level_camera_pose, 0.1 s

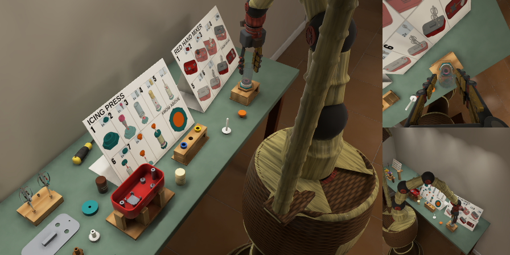R 246 947 1303, 0 100 0, 91 0 41, 53. Base. Camera 1960, 0 71 71, 100 -1 0
R561737576500600500591500541053 B500500500

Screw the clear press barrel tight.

R561737576500600500569500573053
